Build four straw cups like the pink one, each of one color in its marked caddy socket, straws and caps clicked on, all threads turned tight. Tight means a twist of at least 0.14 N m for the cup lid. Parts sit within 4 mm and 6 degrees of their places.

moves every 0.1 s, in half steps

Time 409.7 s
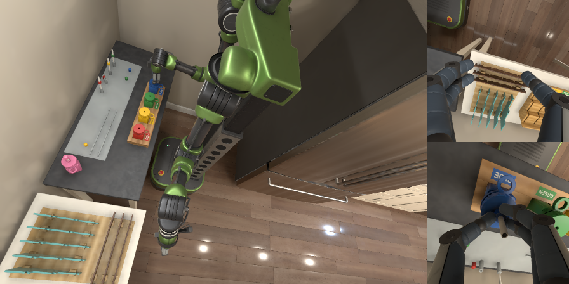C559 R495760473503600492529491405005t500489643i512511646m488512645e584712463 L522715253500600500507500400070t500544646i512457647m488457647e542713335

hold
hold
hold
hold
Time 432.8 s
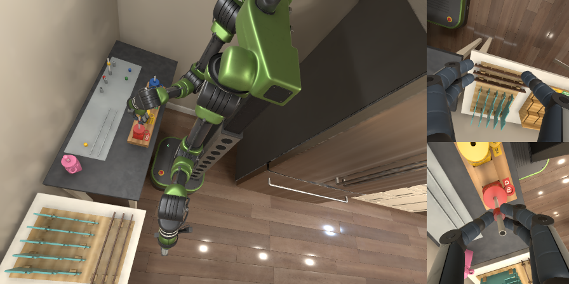C559 R483739387509600500592491461008t500487645i512511647m488511646e547711442 L522715253500600500507500400070t500544646i512457647m488457647e542713336

R501536502t500522489i500479489m500484493
R503558503t500524487i500477488m500482492
R503568503m500483492
R503572503t500518491i500482491m500488494
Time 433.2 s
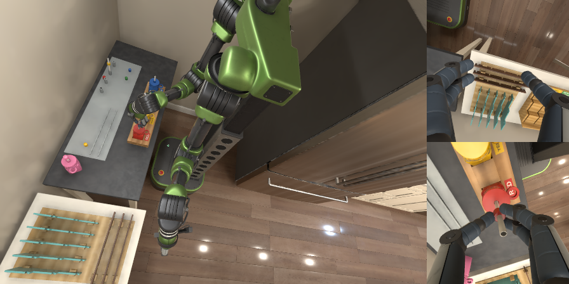C559 R483748387509600500592491461006t500488644i512511646m488510646e548711444 L522715253500600500507500400070t500544646i512457647m488457647e542713336

R503568501t500516493i500483492m500489495
R503554501
R503542501
R503530501
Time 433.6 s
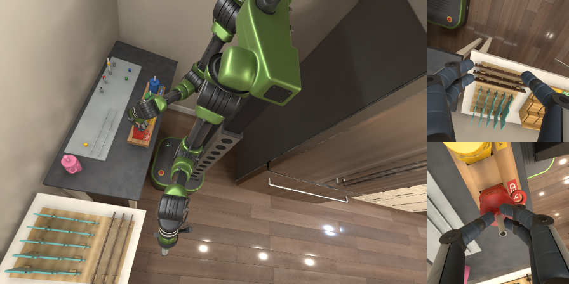C559 R483759387509600500592491461006t500487645i512511646m488510646e549712446 L522715253500600500507500400070t500544646i512457647m488457647e542713336

R503524501
R503524503t500517492i500482491m500488495
R503530503t500519491i500480491m500486495
R503532503t500522488i500480491m500483492
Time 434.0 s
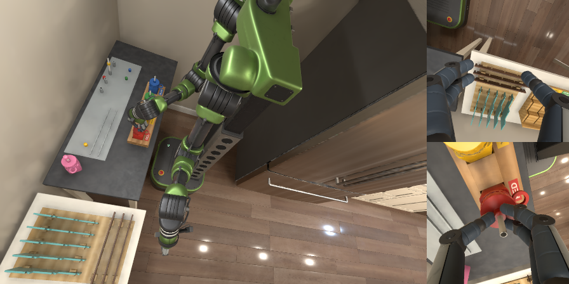C559 R483760387508600499592492461005t500489643i512512646m488510646e549712446 L523715253500600500507500400070t500544646i512457647m488457647e542713336

R505530502t500523488i500479491m500482492
R505518502t500522489
R505504502
R505494502
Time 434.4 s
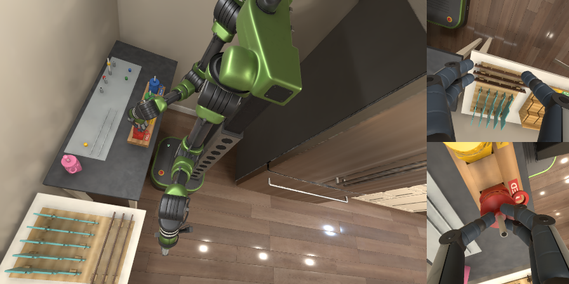C559 R483760387509600499592492461005t500489643i512512646m488510645e549712446 L523715253500600500507500400070t500544646i512457647m488457647e542713336

R505484502
R505484502
Rt500521490i500481492m500484493
Rt500516493i500485494m500488495
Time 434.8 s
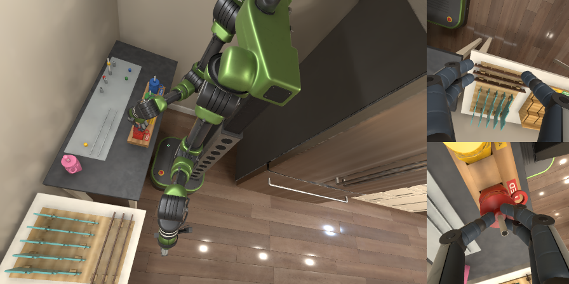C559 R483758386509600500592491461005t500489644i512512647m488510646e550712446 L522715253500600500507500400070t500544646i512457647m488457647e542713335

hold
R501498502
hold
hold
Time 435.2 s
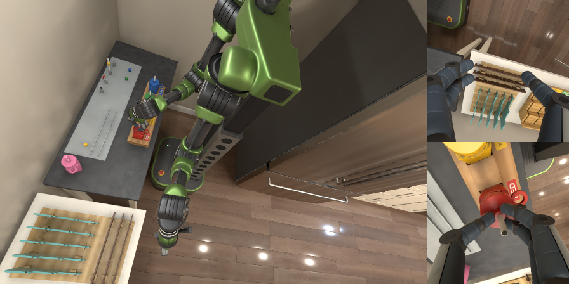C559 R483758387509600500592491461006t500488644i512512647m488510646e549712446 L522715253500600500507500400070t500544646i512457647m488457647e542713335

R501498502
hold
hold
R501506502
R501514502
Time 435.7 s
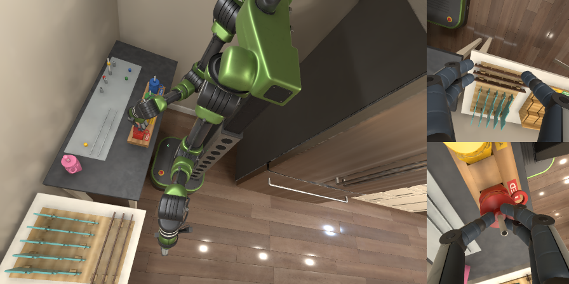C559 R483759387509600500592491461006t500488644i512512647m488510646e549712446 L523715253500600500507500400070t500544646i512457647m488457647e542713336

R501514502
hold
Rt500517492i500483493m500487494
Rt500520490i500482492m500485493
Rt500522488i500480491m500483492
Rt500518491i500484493m500486494
Rt500506497i500494498m500495498
R505500502t500499500i500501500m500501500
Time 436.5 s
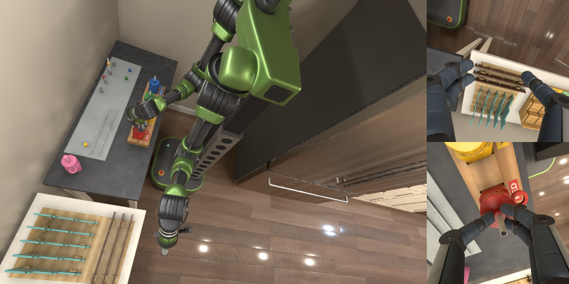C559 R482760387509600500592491462007t500487644i512512647m488511646e549712446 L523715253500600500507500400070t500544646i512457647m488457647e542713336

Rt500498500i500502500m500502500
R503498503t500497500i500504500m500503500
R503498501t500496500i500504500m500504500
R503492501t500494501i500507500m500507500
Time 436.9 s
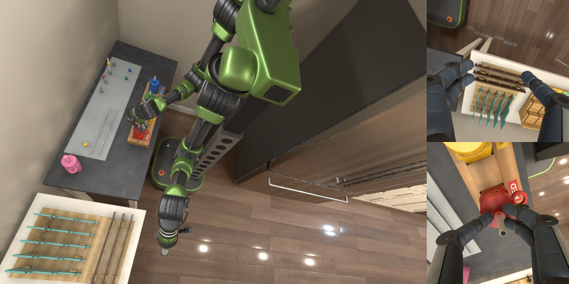C559 R483760387509600500592491461014t500484644i512516647m488514646e549712446 L522715253500600500507500400070t500544646i512457647m488457647e542713336

R503474501t500494501i500505500m500507500
R500452504t500497501i500503500m500504500
R493424516m500502501
R482412537
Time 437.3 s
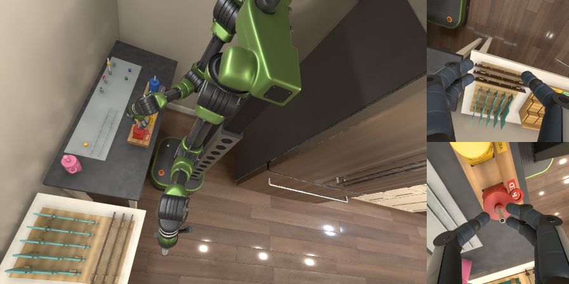C559 R482751388509600499592492461023t500479645i512520647m488520646e549712445 L523715253500600500507500400070t500544646i512457647m488457647e542713336

R463432575500502500500
R443464611498504501500
R428490634
R425498642499504503500
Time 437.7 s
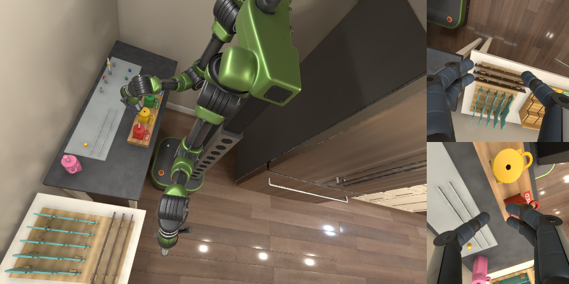C559 R471744407509600498591491460023t500480645i512520647m488520647e548712450 L522715253500600500507500400070t500544646i512457647m488457647e542713336

R424500644501504502500
R425500642501504502500
R425500642501504502500
R425500642501504502500
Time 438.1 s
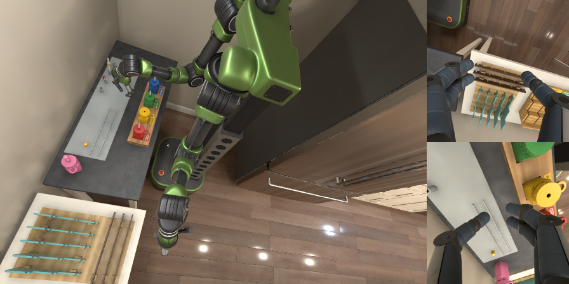C559 R457744432509600498590491458023t500480645i512520647m488520647e546713455 L522715253500600500507500400070t500544646i512457647m488457647e542713335

R425500642501504502500
R426500644501504502500
R424500644499504503500
R423498642499504503500
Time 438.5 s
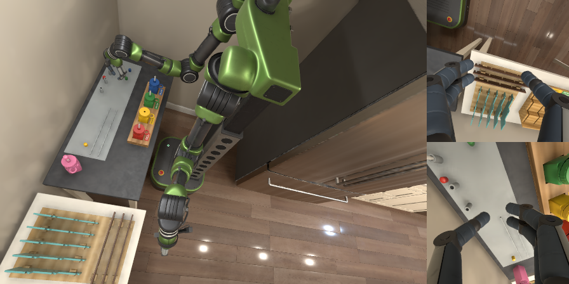C559 R445744454508600497589491456023t500480645i512520647m488520647e539711459 L522715253500600500507500400070t500544646i512457647m488457647e542713335

R425498642501504502500
R426500639501504502500
R430506633501504502500
R437516622
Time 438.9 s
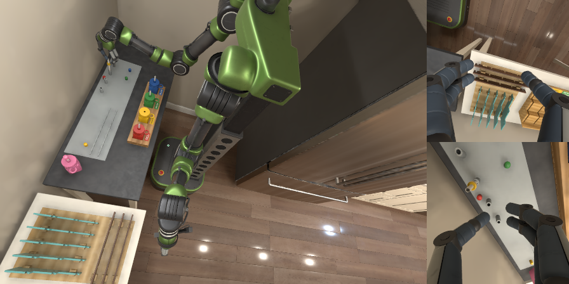C559 R430745482508600496588491453023t500480645i512520647m488520647e527707466 L522715253500600500507500400070t500544646i512457647m488457647e542713335

R454530591501502502500
R473542556
R490534523
hold
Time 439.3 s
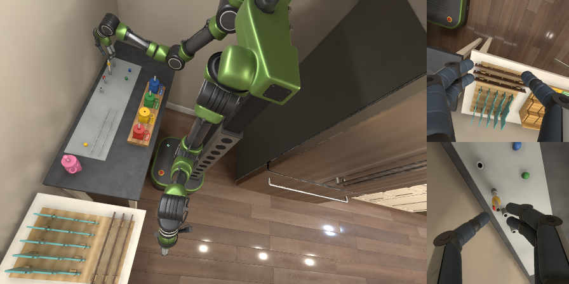C559 R425751491508600496588491453023t500480645i512520647m488520647e521704470 L522715253500600500507500400070t500544646i512457647m488457647e542713335

hold
hold
hold
hold
hold
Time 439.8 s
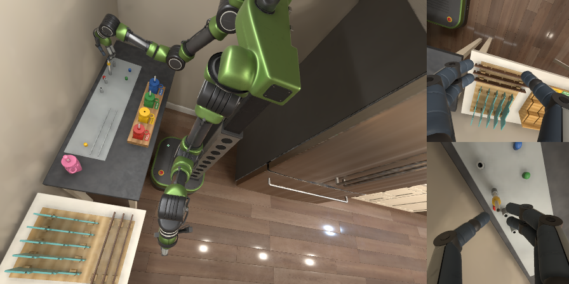C559 R425751491507600496588492453023t500480645i512520647m488520647e521704470 L522715253500600500507500400070t500544646i512457647m488457647e542713335

hold
R503500501
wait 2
R503518503501502502500
R504538505
R504556505
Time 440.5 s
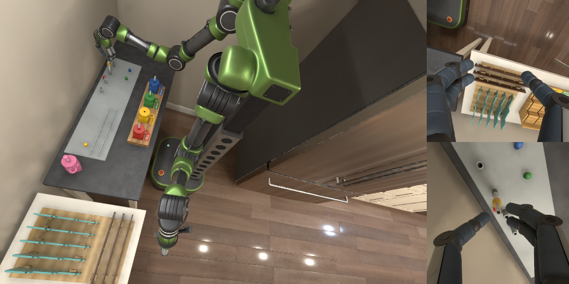C559 R425753491507600496588492452023t500480645i512520647m488520647e522704470 L522715253500600500507500400070t500544646i512457647m488457647e542713335

R504560505
R503550503
R503536501
R503518501
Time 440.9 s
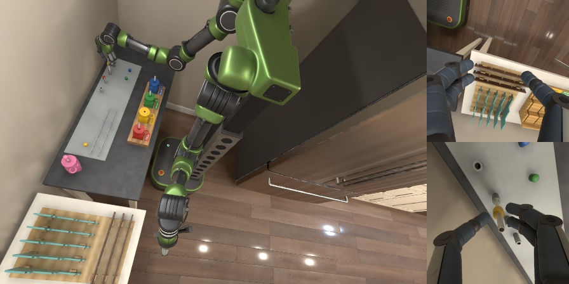C559 R425764492507600497587492452023t500480645i512520647m488520647e522705470 L522715253500600500507500400070t500544646i512457647m488457647e542713335

hold
hold
hold
Rt500503500i500496500m500495500
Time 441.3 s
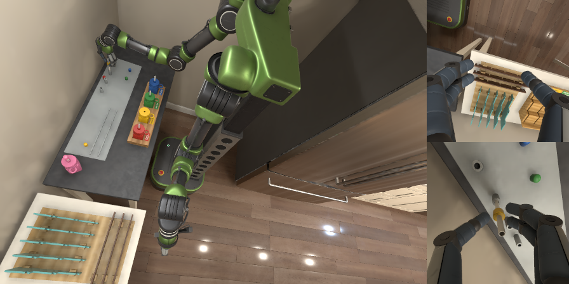C559 R425765492507600497587493452023t500480645i512520647m488520647e522705470 L523715253500600500507500400070t500544646i512457647m488457647e542713335

Rt500504500i500495500m500494500
Rt500504500i500495500m500494500
Rt500504501i500495500m500494500
Rt500504501i500495500m500494500
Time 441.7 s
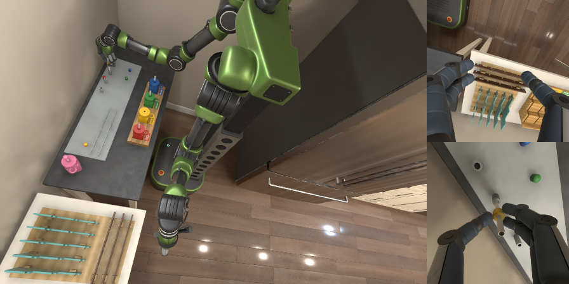C559 R425765492507600497587493452012t500484646i512514647m488513647e522705470 L522715253500600500507500400070t500544646i512457647m488457647e542713335

Rt500505500i500495500m500494500
Rt500500499i500495500m500499499
Rt500503499i500499500m500497499
Rt500507498i500497499m500494498
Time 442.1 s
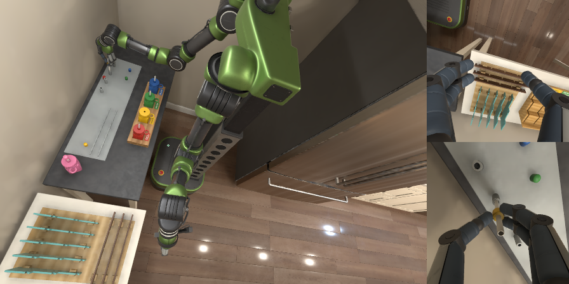C559 R425765492507600497587493452010t500485646i512511647m488512647e522705470 L523715253500600500507500400070t500544646i512457647m488457647e542713335

Rt500510496i500496497m500492497
Rt500508497
Ri500495498
hold
hold
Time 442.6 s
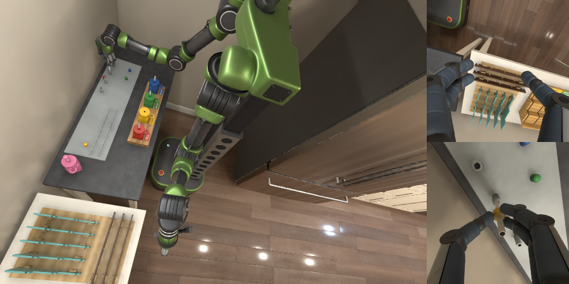C559 R425765492507600497587493452008t500486646i512511647m488512647e522705470 L522715253500600500507500400070t500544646i512457647m488457647e542713335

R503474501
R502444499t500508497i500494498m500492497
R504406499
R512382491
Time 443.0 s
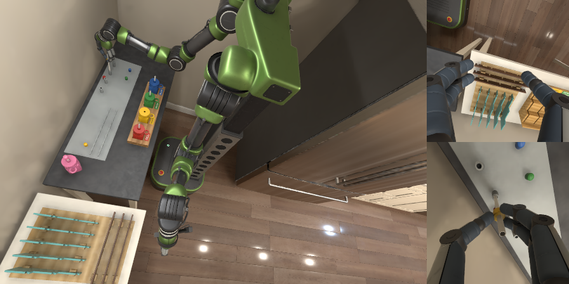C559 R425754492506600497587493452008t500486645i512511647m488512647e522705470 L522715253500600500507500400070t500544646i512457647m488457647e542713335

R530372467
R552380441t500509497m500491497
R575406412i500493497
R591434393
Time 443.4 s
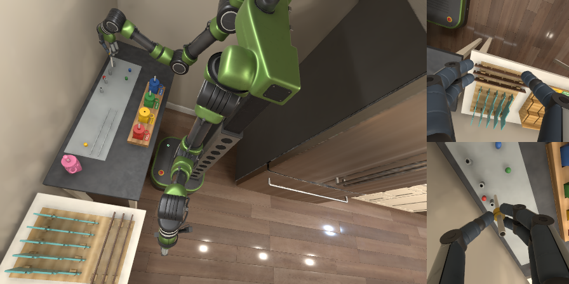C559 R434734480506600497588494452008t500486646i512511646m488512647e526707467 L522715253500600500507500400070t500544646i512457647m488457647e542713335

R599462381m500490496
R602482378
R603494375
R603500375
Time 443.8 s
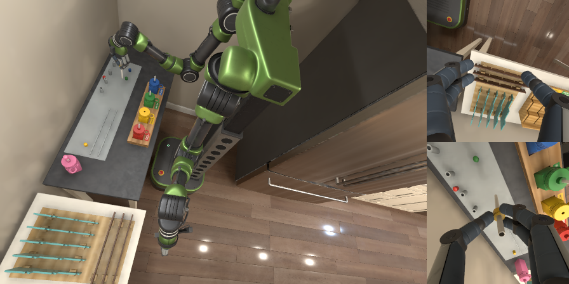C559 R452730458506600497588494452008t500486646i512511646m488511647e540711460 L523715253500600500507500400070t500544646i512457647m488457647e542713335

R603500375
R606502376
R605502374
R604502377
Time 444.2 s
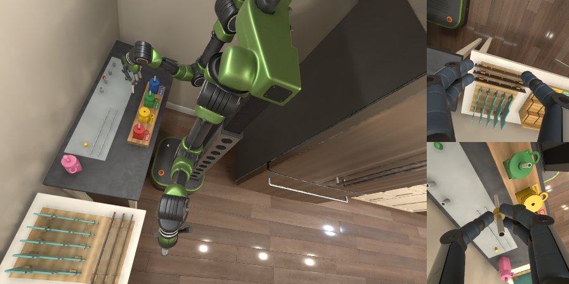C559 R468730439506600497588494452008t500486646i512511646m488511647e552714458 L523715253500600500507500400070t500544646i512457647m488457647e542713335

R599502381
R591506393
R572518416
R551528443
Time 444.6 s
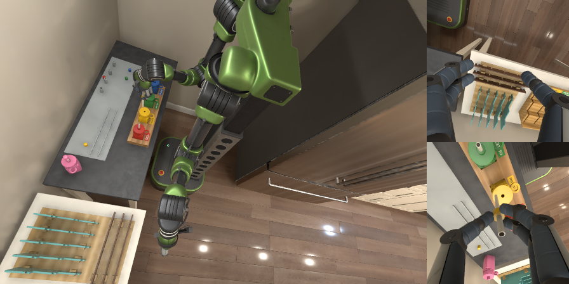C559 R484732418506600497588494452008t500486646i512511646m488511647e558714458 L523715253500600500507500400070t500544646i512457647m488457647e541713335

R528524472
R513514489
hold
hold
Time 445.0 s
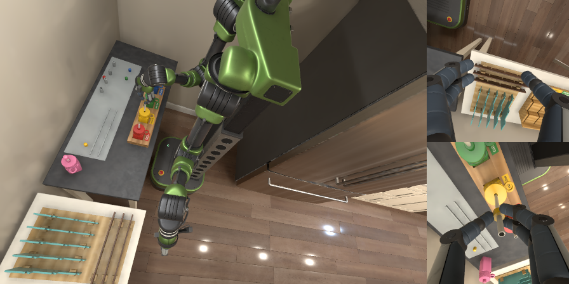C559 R487735415506600497587493452008t500486646i512511646m488511647e559714458 L522715253500600500507500400070t500544646i512457647m488457647e542713336

hold
R505508502498500501500
R506516504495500504500
R506522504
R503520503
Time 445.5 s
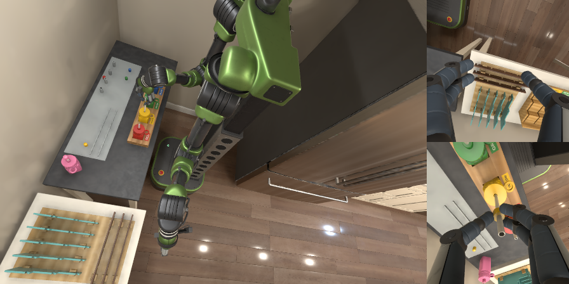C559 R487737415505600495588493452008t500486646i512511646m488511647e561714460 L522715253500600500507500400070t500544646i512457647m488457647e542713335

hold
hold
hold
hold
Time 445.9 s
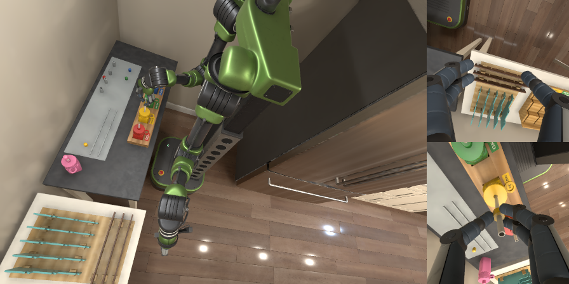C559 R487739415505600495588493452008t500486646i512511646m488511647e562714461 L522715253500600500507500400070t500544646i512457647m488457647e542713335

hold
R503518503t500512495i500492497m500489495
R503538503t500520491i500486494m500483492
R503558503t500526486i500481491m500478489
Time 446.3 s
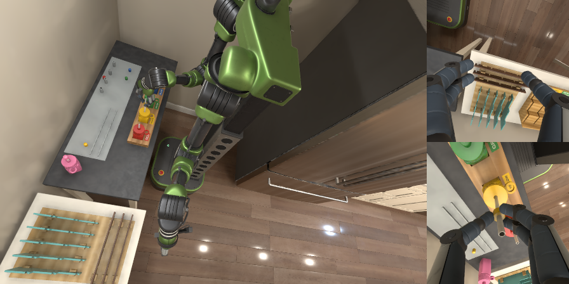C559 R487742415505600495588493452007t500487645i512511646m488511647e563714461 L523715253500600500507500400070t500544646i512457647m488457647e542713335

R503568501i500480490m500478489
R503572501
R503570501m500477489
R501556502
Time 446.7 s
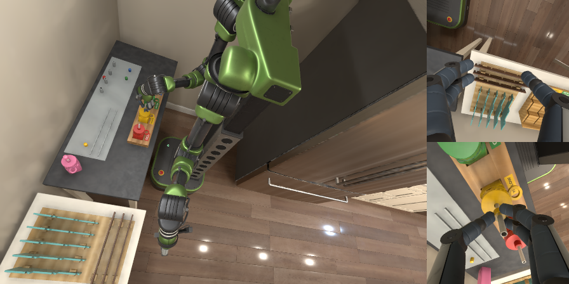C559 R487752415505600495588493452005t500488645i512511646m488511647e565714464 L523715253500600500507500400070t500544646i512457647m488457647e542713335

R503542503t500519491i500484493m500481491
R503530503t500517493i500486494m500483493
R503524503t500517492
R503524501t500518491i500485493m500482492
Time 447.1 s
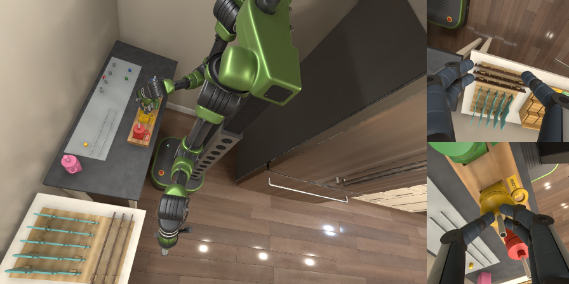C559 R487759415504600494588493452006t500488645i512511646m488511647e566714464 L523715253500600500507500400070t500544646i512457647m488457647e541713335

R503530503t500521490i500483493m500480491
R503532503t500524487i500482492m500479490
R503528503t500525487i500481492m500479490
R505516502t500524487
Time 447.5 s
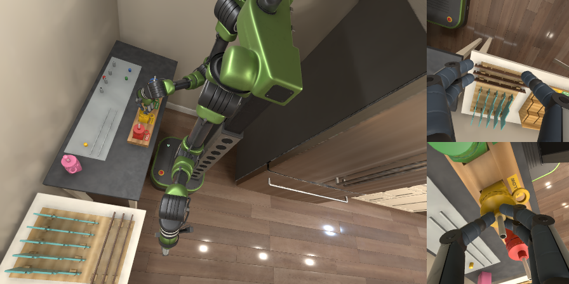C559 R487760415504600494588494452005t500489644i512511645m488510646e566714464 L523715253500600500507500400070t500544646i512457647m488457647e542713336

R505504502
R503492503
R503484503
R503484503
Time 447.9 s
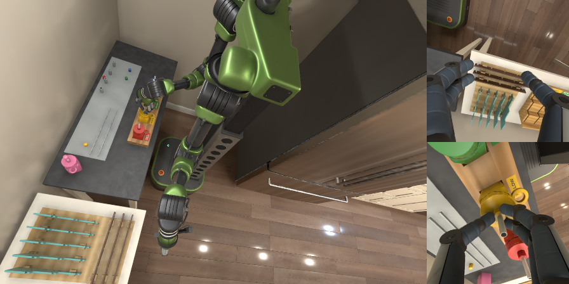C559 R487759415505600495588493452005t500488644i512511646m488510647e566715464 L522715253500600500507500400070t500544646i512457647m488457647e542713335

hold
hold
R503496501
hold
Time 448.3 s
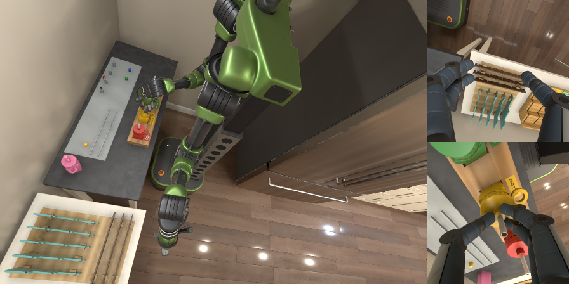C559 R487758415505600495588493452005t500488644i512511646m488511647e566714464 L523715253500600500507500400070t500544646i512457647m488457647e542713335

R501500502
R501508502
R501514502
R503514501
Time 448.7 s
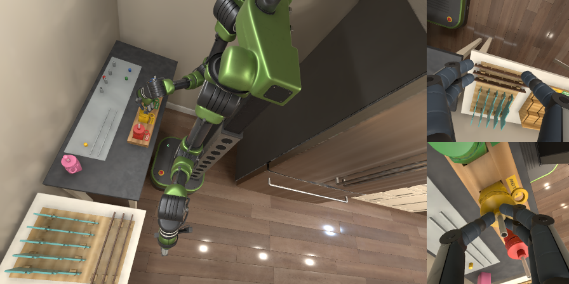C559 R487759415505600495588493452005t500488644i512511646m488510647e566714464 L522715253500600500507500400070t500544646i512457647m488457647e542713335

hold
hold
R503502503t500518491i500485493m500483492
R503500503t500506498i500495498m500494498
Rt500499500i500501500m500501500
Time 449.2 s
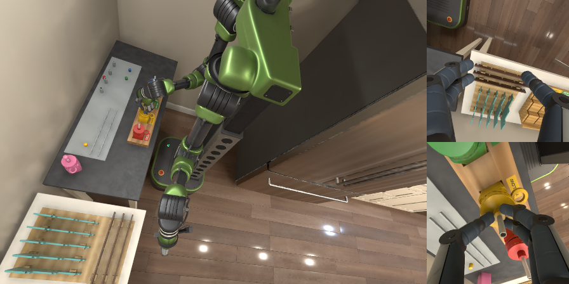C559 R487760415505600495588493452006t500487644i512511646m488511647e566714464 L523715253500600500507500400070t500544646i512457647m488457647e542713335

R503498501t500499500i500502500m500502500
R503498501t500498500i500503500m500503500
R503492501t500497500i500504500m500504500
R503474501t500494500i500507500m500508499
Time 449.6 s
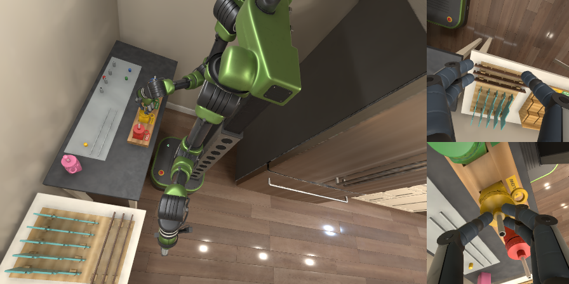C559 R487759415505600495588493452014t500484645i512515646m488515647e566714464 L522715253500600500507500400070t500544646i512457647m488457647e542713335

R500452504t500494500m500506499
R493426516t500497501m500503500
R484412534i500501501
R465432574500502500500
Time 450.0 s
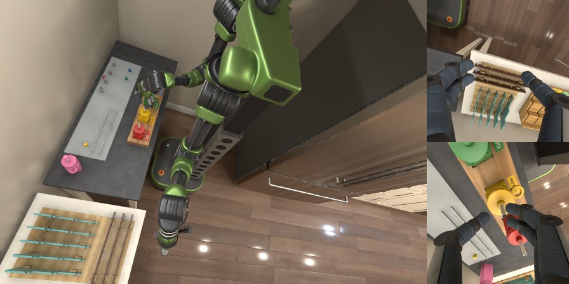C559 R485746419505600494588493452023t500479646i512519646m488519647e565714463 L523715253500600500507500400070t500544646i512457647m488457647e542713335

R447464611502504499500
R434490638502506499500
R428498645502506499500
R426500645503506501500
